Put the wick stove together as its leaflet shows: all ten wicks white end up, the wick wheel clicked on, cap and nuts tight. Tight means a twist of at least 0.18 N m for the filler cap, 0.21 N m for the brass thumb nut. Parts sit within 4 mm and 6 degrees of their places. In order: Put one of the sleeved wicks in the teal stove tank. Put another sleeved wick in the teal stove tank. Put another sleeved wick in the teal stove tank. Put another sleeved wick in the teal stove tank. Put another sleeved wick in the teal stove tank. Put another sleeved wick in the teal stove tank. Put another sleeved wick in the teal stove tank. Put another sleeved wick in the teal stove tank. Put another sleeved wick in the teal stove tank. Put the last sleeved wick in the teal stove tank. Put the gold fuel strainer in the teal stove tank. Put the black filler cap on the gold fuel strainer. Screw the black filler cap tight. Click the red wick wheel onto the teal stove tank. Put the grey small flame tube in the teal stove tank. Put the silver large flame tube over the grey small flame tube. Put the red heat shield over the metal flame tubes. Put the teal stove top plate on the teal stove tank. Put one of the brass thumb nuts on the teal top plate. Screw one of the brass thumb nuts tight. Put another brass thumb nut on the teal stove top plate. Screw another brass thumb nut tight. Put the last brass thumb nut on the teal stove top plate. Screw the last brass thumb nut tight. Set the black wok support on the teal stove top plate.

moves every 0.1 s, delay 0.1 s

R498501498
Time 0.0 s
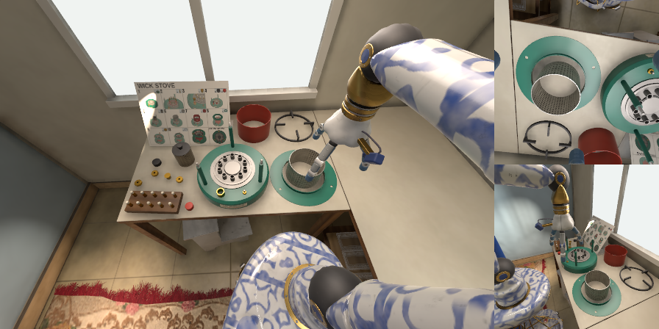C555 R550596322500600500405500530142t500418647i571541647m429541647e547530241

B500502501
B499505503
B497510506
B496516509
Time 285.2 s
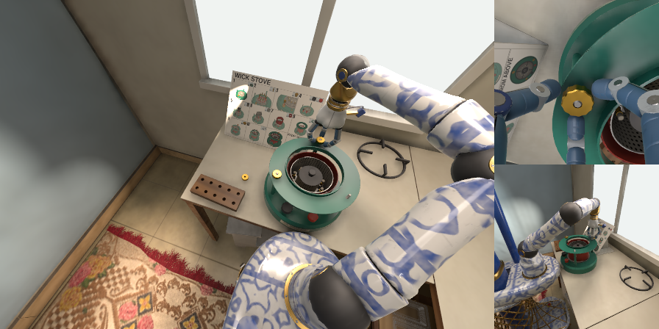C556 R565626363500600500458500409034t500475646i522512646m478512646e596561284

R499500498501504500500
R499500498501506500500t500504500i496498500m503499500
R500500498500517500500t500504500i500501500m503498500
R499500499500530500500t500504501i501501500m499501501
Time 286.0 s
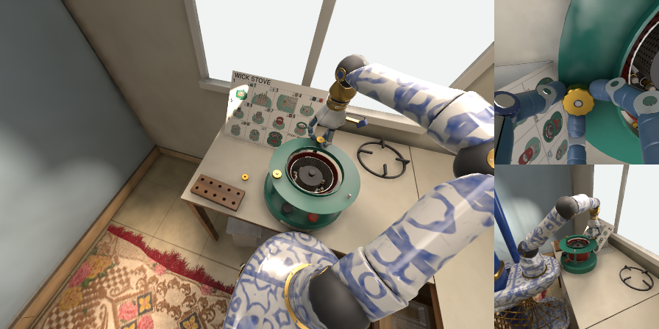C556 R565626364500600500406500466024t500480646i518510646m483510645e589554282

R499498498501555500500m513493493e488500513
R499498498501555500500m512494494
R499498498501553500500
R499498498502553500500
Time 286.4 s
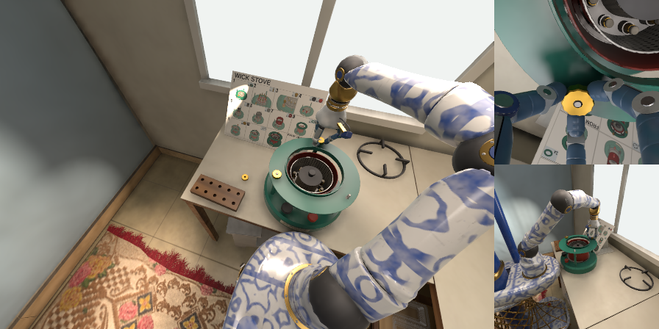C556 R565627363500600499408501539023t500481646i518510646m483509645e584549281

R499498498502554500500e490504514
R499497498501554500500
R499498499501555500500
R499498499501554500500
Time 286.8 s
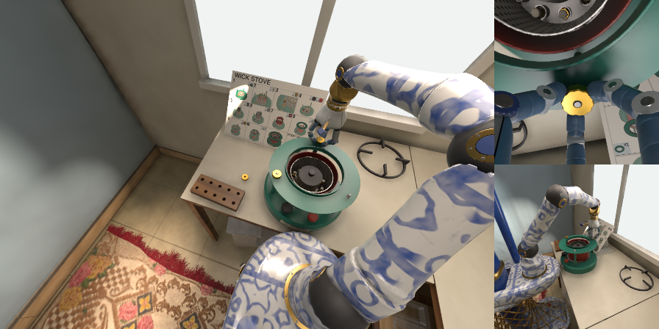C556 R565626363500600499467501594023t500480646i518510646m483509645e577545280

R499497499501554500500
R500497499501554500500e496507517
R500498499501554500500t500513494i485491492m514496494
R500498499501554500500
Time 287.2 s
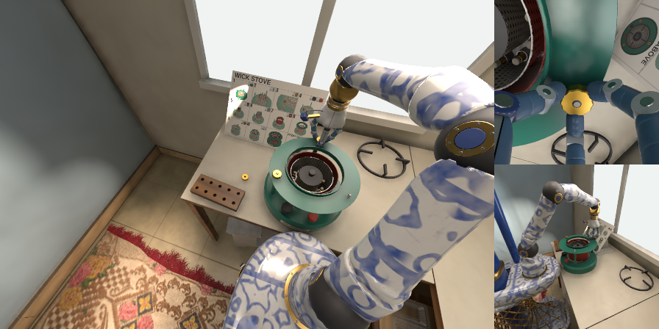C556 R565626363500600499548501588023t500480647i517509646m483508645e571542280

R499497499501554499500
R500497499501554499500
R500497499501554500500e498509517
R500497499501550500500
